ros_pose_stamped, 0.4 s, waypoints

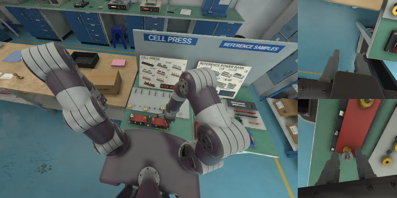R 284 -79 905, 0 0 -100, 88 47 0, 35. L 281 393 992, 0 0 -100, -3 -100 0, 35. Base. Camera 9 13 1639, 52 9 -85, 16 -99 0
right_pose: {position: {x: 0.2837, y: -0.0793, z: 0.9055}, orientation: {x: -0.517, y: -0.856, z: 0.002, w: 0.001}}
right_gripper: {position: 0.0347}
left_pose: {position: {x: 0.2811, y: 0.3931, z: 0.9916}, orientation: {x: -1.000, y: 0.013, z: -0.001, w: 0.002}}
left_gripper: {position: 0.0347}
base: {forward: 0.0000, left: 0.0000, turn_left: 0.000}

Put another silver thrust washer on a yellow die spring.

right_pose: {position: {x: 0.2983, y: -0.0952, z: 0.9344}, orientation: {x: -0.524, y: -0.852, z: 0.003, w: 0.001}}
left_pose: {position: {x: 0.2808, y: 0.3934, z: 0.9916}, orientation: {x: -1.000, y: 0.013, z: -0.001, w: 0.002}}
base: {forward: -0.0001, left: 0.0001, turn_left: 0.000}
